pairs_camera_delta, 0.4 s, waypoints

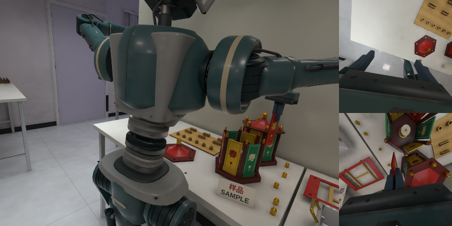R 460 22 767, -9 96 28, -53 -28 80, 3. L -141 -219 1028, -8 96 27, 81 22 -54, 110. Base. Camera 463, 9 -96 -27

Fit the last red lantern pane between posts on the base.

R: position x=-20 y=+54 z=+0 rotation rx=+2.9 ry=-33.7 rz=-9.2 grip=-3 | L: position x=+0 y=+0 z=+0 rotation rx=-0.2 ry=-0.2 rz=+0.7 | base forward=+0 left=+0 turn_left=+0.0
